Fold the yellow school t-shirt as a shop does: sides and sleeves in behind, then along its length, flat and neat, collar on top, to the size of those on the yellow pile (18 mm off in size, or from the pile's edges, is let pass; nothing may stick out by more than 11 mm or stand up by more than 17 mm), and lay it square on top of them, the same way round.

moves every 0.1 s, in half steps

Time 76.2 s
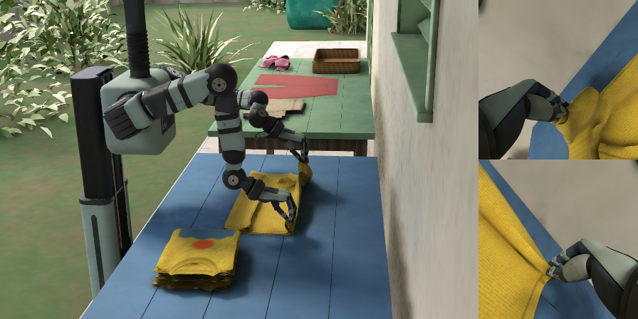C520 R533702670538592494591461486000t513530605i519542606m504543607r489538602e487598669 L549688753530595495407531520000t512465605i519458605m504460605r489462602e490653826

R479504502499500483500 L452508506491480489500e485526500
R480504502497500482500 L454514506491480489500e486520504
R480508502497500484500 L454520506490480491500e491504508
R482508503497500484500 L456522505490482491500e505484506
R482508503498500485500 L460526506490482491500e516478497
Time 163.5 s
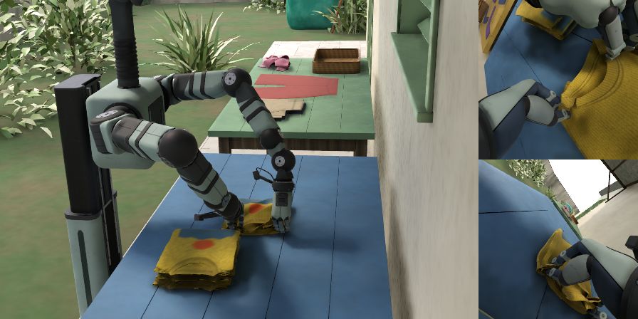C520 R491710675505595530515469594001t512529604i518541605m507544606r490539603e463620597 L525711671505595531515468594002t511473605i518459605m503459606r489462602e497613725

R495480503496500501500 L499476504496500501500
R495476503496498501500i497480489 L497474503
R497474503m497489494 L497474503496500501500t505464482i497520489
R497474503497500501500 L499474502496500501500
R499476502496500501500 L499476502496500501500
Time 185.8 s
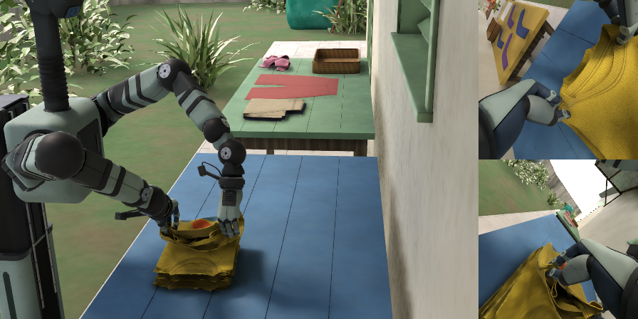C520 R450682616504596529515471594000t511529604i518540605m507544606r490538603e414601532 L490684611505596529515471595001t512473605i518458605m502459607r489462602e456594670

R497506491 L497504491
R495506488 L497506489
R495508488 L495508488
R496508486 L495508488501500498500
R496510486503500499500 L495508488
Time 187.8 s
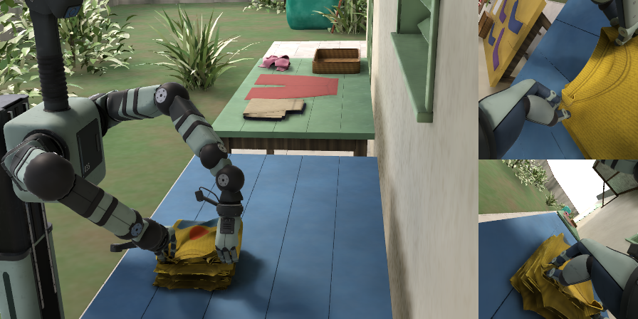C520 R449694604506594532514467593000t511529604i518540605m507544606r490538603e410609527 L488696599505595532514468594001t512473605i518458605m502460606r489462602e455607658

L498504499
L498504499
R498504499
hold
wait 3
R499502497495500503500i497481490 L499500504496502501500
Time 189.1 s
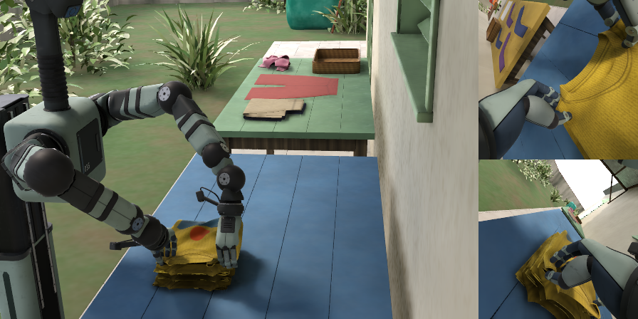C520 R448695602504597526515474595017t512524604i520553606m505554605r488556604e410607528 L489696598504596526515473595017t512476605i518448606m502446606r488443603e457607661

R499498496491500503500t501490500i497515498m498515498r501508499 L496502501491500501500t500516499i499480497m501489499r501492499
R499498497489500503500t500498500i499505500m499506500r501505499 L497500501491500501500t500510498i500484497
R497498497489500501500m500502501 L496498499491500501500t500501500i500491499
R497498497489500501500i500498501m501498501 L498498499491500501500t500497500i500502501e512512516
R497496497491500501500 L497498497491500501500t500495501i500506502
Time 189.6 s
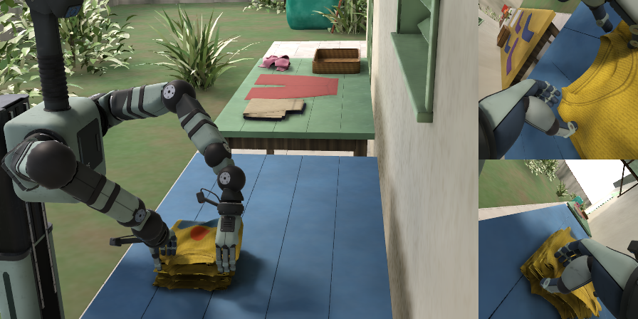C520 R448695600503599517515483597046t513511604i518569605m503569605r490567602e411603529 L488696597503598518515481597053t513494603i517425603m503432605r490432602e459607664

R497496497491500501500 L497496497491500501500t500495501i500507502
R497498497491500501500i500499500m500499500 L497496497489500501500t500496501
R499498497489500501500 L497498497489500501500t500496500
R499498497489500501500 L497498497491502501500
R499496497491500501500 L499496497491500501500t499497500
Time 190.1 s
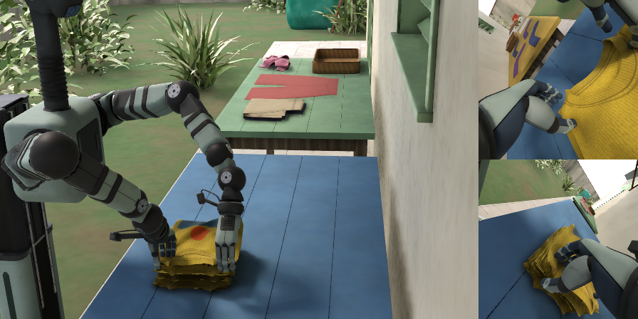C520 R448695598501600508515491598045t512511604i517568605m504568605r490568602e413600531 L488696596502599510515490598045t513490605i517432605m503432605r490432602e461609668

Lt499497500
L497498501497500501500
R497500501498500499500 L497500501
hold
hold
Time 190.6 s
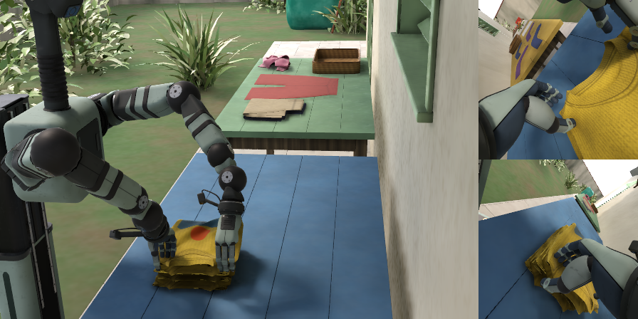C520 R448694597501600505515495599045t512511604i517568605m504568605r490568602e413599532 L488696595501600507515493599044t512489605i517433605m503432605r490432602e461609669

hold
hold
R497500501 L498498499
R497502501 L497498497t500498500
R497504501i501499500 L497496497
L497496495
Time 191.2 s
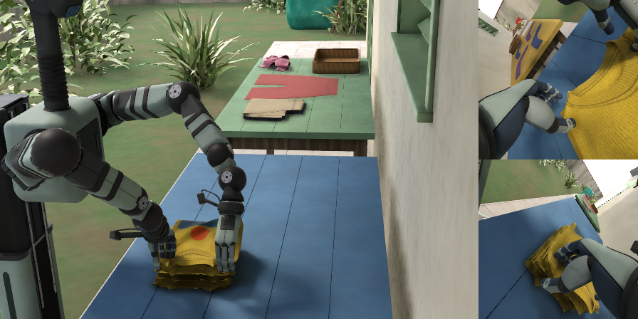C520 R448695598501600505515495599045t512511604i518568605m504568605r490568602e413599532 L488695594501600507515493599044t512489605i517433605m503432605r490432602e461609668

R499502502 L497496495
L496498492t501498500
L496498492
R497500501i500499500 L497498491
L497498491t500499500
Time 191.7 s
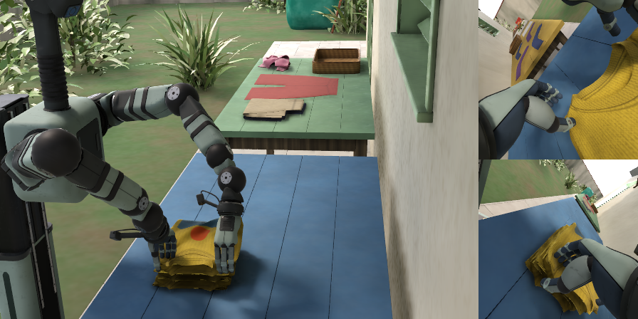C520 R448695598501600505515495599044t512511604i518568605m504568605r490568602e413599532 L487695592501600507515493599043t513488605i517433605m503432605r490432602e460610666

Rm499499500 L497500491
L497500491t500500499
L497500491
Rm500499500 L496500492t500501500
Ri499498500 L498500493
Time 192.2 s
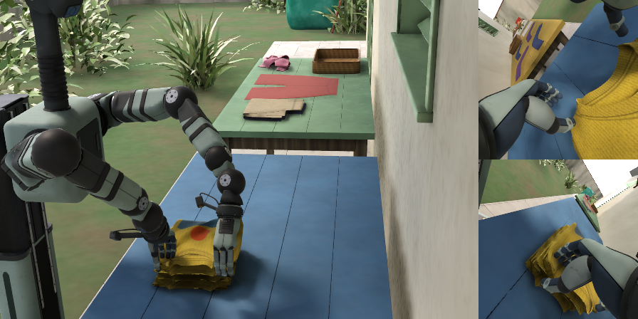C520 R448695598501600505515495599044t512511604i518568605m503568605r490568602e413599532 L487695589501600507515493599043t513488604i517433605m503432605r490432602e459611664

L497502495
L497504497
L499504497
L498502499
hold
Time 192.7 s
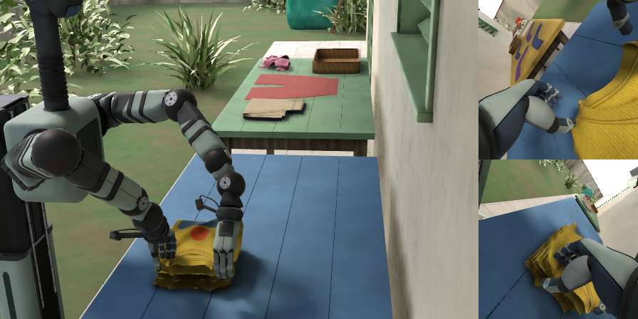C520 R448695598501600505515495599044t512511604i517567605m503568605r490568602e413599532 L487696587501600507515493599044t513489604i517433605m503432605r490432602e459613662

L497500501
Ri501499499
Lt500501500
Ri501500500
L497490501
L497480501
Rm501500500 L499472502
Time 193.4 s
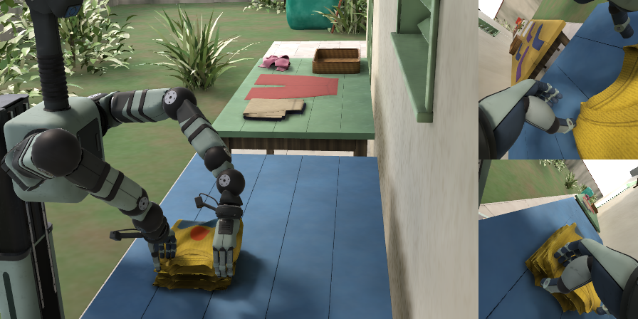C520 R448695598501600505515495599044t512511604i518567605m503568605r490568602e413599532 L487694587501600507515493599044t513489604i517433605m503432605r490432602e459612662

L499470504
L497468503
L497468503
L497468503500498500500
Ri499499500m500499500 L498466508498496499500
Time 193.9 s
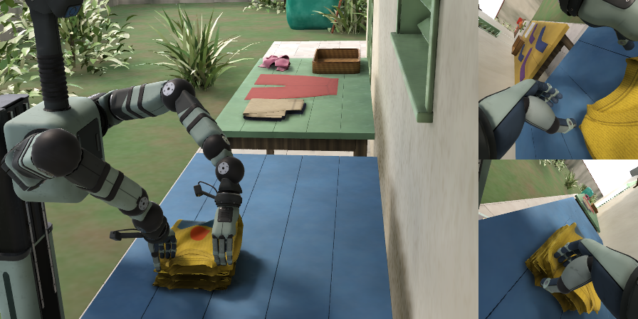C520 R448695598501600505515495599044t512511604i518568605m504568605r490568602e413599532 L487686587501600507514493599044t513489604i517433605m503432605r490432602e458606664

L496466513498490499500
Rm499499500 L496466520496484499500
L494466525496478501500
L494464532494474500500
L493466536494470500500
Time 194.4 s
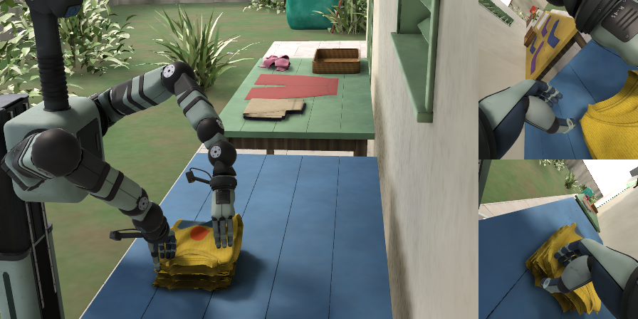C520 R448695598501600505515495599044t512511604i517567605m503568605r490568602e413599532 L486677593500600503496497600044t513489604i517433605m503432605r490432602e458596672

L492468537494468500500
L490472539496468501500e498472546
Ri501500500 L490476539498468499500
L490480539498470499500
L491482535499472502500
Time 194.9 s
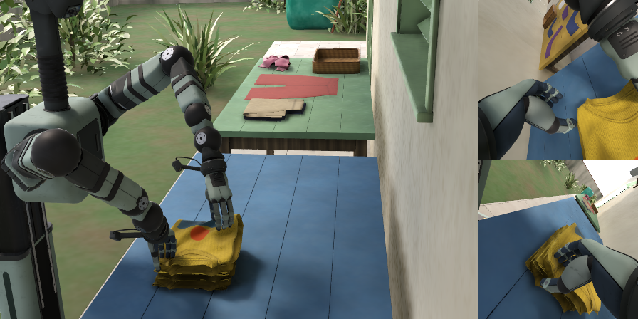C520 R448695598501600505515495599044t512511604i518567605m503568605r490568602e413599532 L484671601500600500470500595044t513489604i517433605m503432605r490432602e457588684

L491484537499472502500
Rm501499501 L489484536499472502500
L487484536501472503500
L487484536501472503500
L487486536501472503500
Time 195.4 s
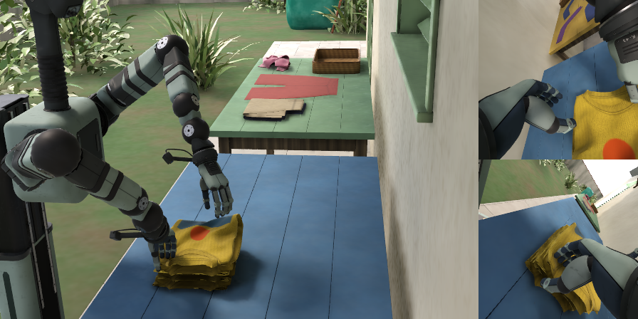C520 R448695598501600505515495599044t512511604i518567605m504567606r490568602e413599532 L481667611498600500444499583044t513489604i517433605m503432605r490432602e453581690

Ri500500501 L487488536501472504500
L487490536501474504500
L485490535503474503500
Ri499500500m500499499 L485490535503476503500
L485492533503476505500
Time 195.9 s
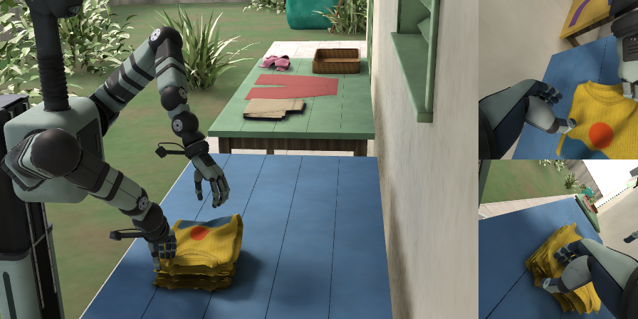C520 R448695598501600505515495599044t512511604i518567606m504567605r490568602e413599532 L478664620495600501427495568044t513489604i517433605m503432605r490432602e449576693

Rm499500499 L485494533503476505500
L486494531503478505500
Ri500500499 L487494529503480505500e495494509
L487496529503482505500
L487498527503484503500
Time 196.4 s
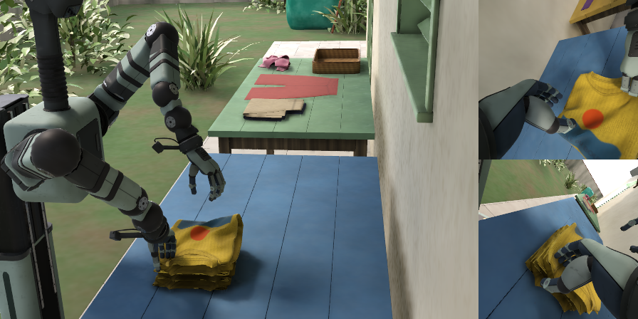C520 R448695598501600505515495599044t512511604i517568605m503567605r490568602e413599532 L474663628490599501415491552044t513489604i517433605m503432605r490432602e447573696

L488498524503484503500
Rm500500501 L490496520503486503500
Ri501500500 L491498520501486503500
L492498518501488503500
L493500517501490503500
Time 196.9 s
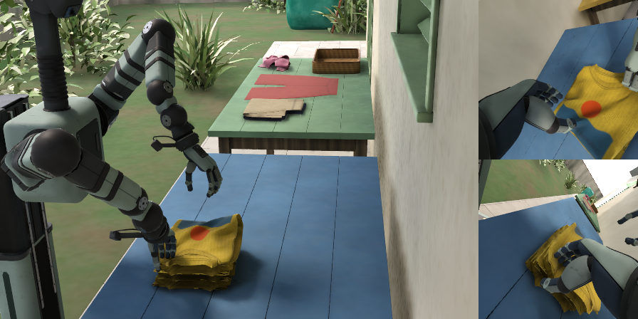C520 R448695598501600505515495599044t512511604i518568605m503567605r490568602e413599532 L472663632487599502410487541044t513489604i517433605m503432605r490432602e444571696

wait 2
Ri500500501 L497498501
hold
Lt500499500i500499500
Ri500499500 Lt513495501i501492500m500497501r500499500
Lt535475494i502475495m500483502r499491500
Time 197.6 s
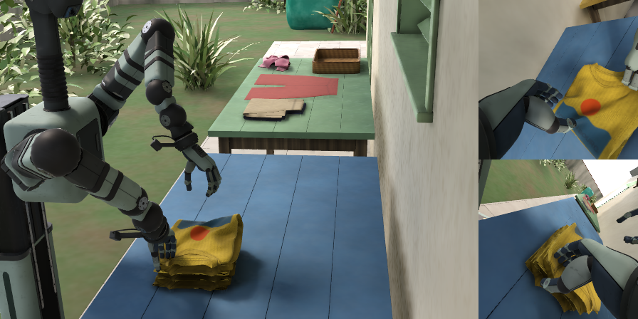C520 R448695598501600505515495599044t512511604i518568606m503567605r490568602e413599532 L472663633487599502409487540044t513489604i517432605m503432605r490432602e444570696

Rm501500500 Lt545456481i504459486m500464498r498473497
Lt533442467i504458478m500449485r496457488
Lt506444461i503474484r497460484
Rm500501500 Lt488460471i501489491r498476486
Lt485479486i501494494m500491492r499490492
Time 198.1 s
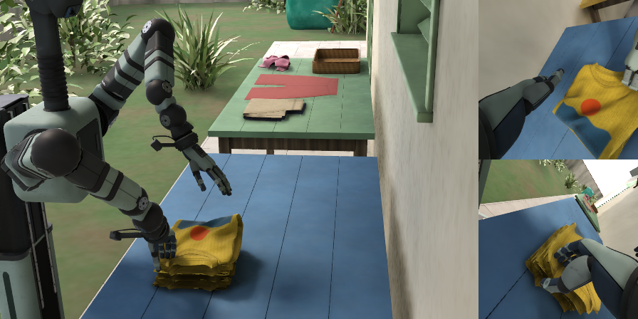C520 R448695598501600505515495599044t512511604i518567606m504568605r490568602e413599532 L472663633487599502409487540027t556421567i522384586m503378593r486385589e444570696

Lt493493496i501495495m500493493r499494493
Lt496498500
Ri500500499 L501502504498504499500r500497496
Rm499500500 L502506507496508499500
L503508509495510496500
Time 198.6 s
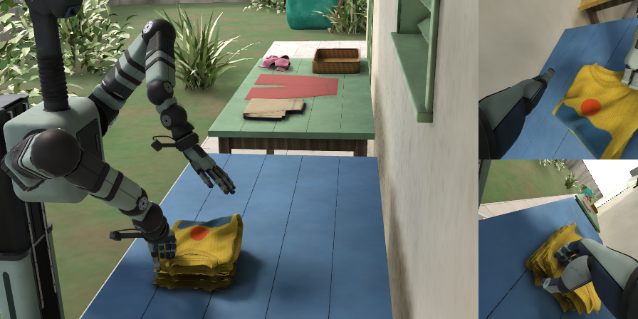C520 R448695598501600505515495599044t512511604i518568605m504568605r490568602e413599532 L472664633487599501410488543025t547413563i523379581m503371586r485379582e445571698

L505510510493512496500
L505512510491516495500
L507514513491516495500
Ri499499501 L507514513490518493500
L508516515490520493500
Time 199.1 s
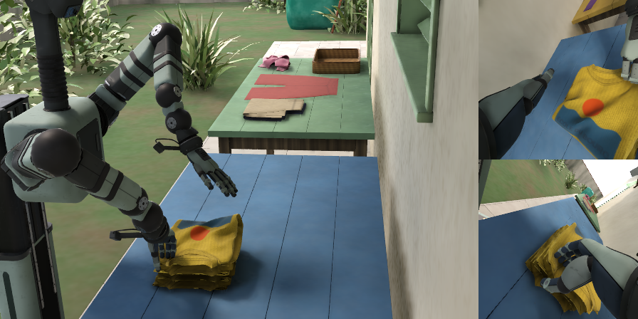C520 R448695598501600505515495599044t512511604i518568605m503568605r490568602e413599532 L474667635491600496416494554025t547413563i523379581m503371586r485379582e448575706

L510518516488522492500
L510520516488522492500
L510520514488524492500
Ri501500500 L512520516486526491500
L514520517486526491500
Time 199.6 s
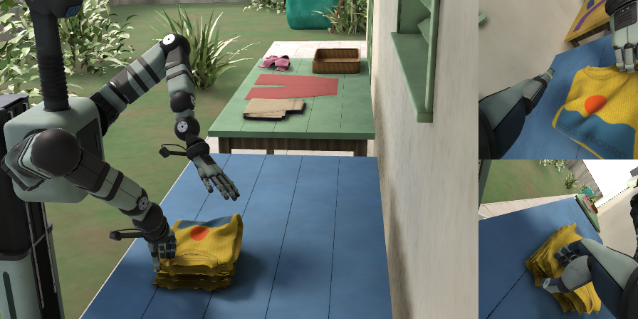C520 R448695598501600505515495599044t512511604i517567606m503568605r490568602e413599532 L477672639497599486431508572025t547413563i523379581m503371586r485379582e453586721

L514522517486528491500
L512524516486528491500
Rm500501500 L513524519484528491500
L513522519484528491500
L514522517484528491500
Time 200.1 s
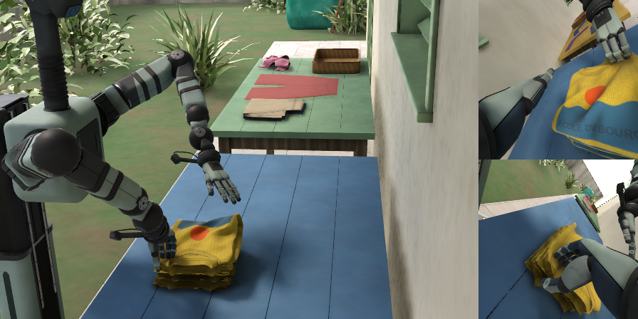C520 R448695598501600505515495599044t512511604i518567606m503568605r490568602e413599532 L481678642499597474450522583025t547413563i523379581m503371586r485379582e453601735

Ri500500499 L514522517485528489500
L514524517485528489500
L512522516487526489500
L512522516486526491500
L512520514488524492500
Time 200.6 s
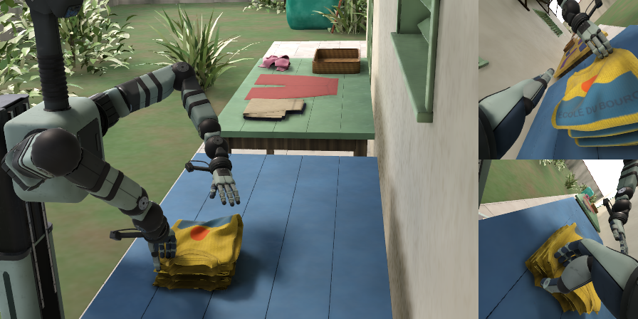C520 R448695598501600505515495599044t512511604i518568605m503568605r490568602e413599532 L485685647499592460477539589025t547413563i523379581m503371586r485379582e454611739

Ri500500501 L512520514488524492500
Rm501501501 L511518512488522492500
L509518511489520494500
L507516511489518494500
L507514511491518495500
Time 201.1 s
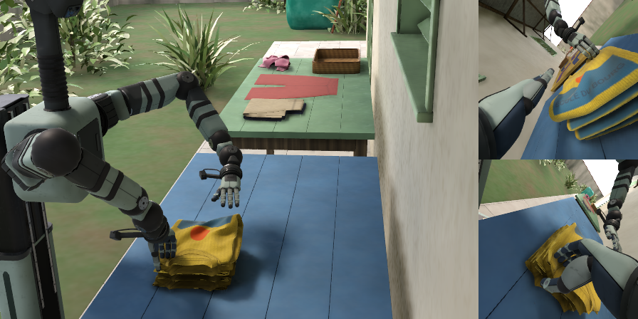C520 R448695598501600505515495599044t512511604i518568606m504568605r490568602e413599532 L488690649496587451497549587025t547413563i523379581m503371586r485379582e456618738

Rm500501500 L508514509492516493500
Rm499501500 L506510506493514496500
L505510506495512496500
L502508507495508496500
L501504504497504497500
